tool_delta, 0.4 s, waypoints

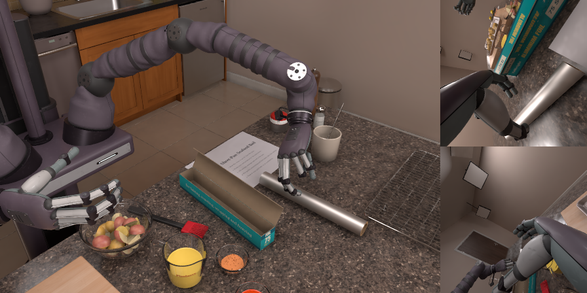R -226 406 543, 71 -12 70, 70 6 -71, 114, tips 15 -24 137, 21 109 141, 4 109 141, -13 110 136, -28 111 118. L 212 626 776, 38 87 -32, 66 -2 75, 67, tips 15 -1 140, 24 -83 141, 6 -83 140, -9 -32 70, -22 -32 63. Camera 700, 0 55 83, 100 0 0

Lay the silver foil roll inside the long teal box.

R500501500 L508502554499500500489t500496500i500508500m500508500r499500500l500500500
